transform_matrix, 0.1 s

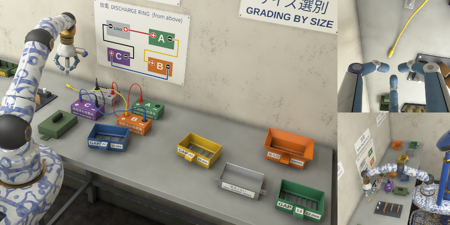R 630 232 944, -2 12 -99, -94 35 6, 22, tips 0 -19 133, 16 9 132, -16 9 133. Base. Camera -566 -753 1690, 79 30 -54, 39 -92 6
matrix: -0.354 -0.935 -0.016 0.630 -0.929 0.350 0.117 0.232 -0.104 0.057 -0.993 0.944; gripper: 0.022; thumb: 0.000 -0.019 0.133; index: 0.016 0.009 0.132; middle: -0.016 0.009 0.133
base: 0.000 0.000 0.000

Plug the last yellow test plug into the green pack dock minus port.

matrix: -0.263 -0.964 -0.028 0.632 -0.959 0.259 0.115 0.237 -0.104 0.057 -0.993 0.903
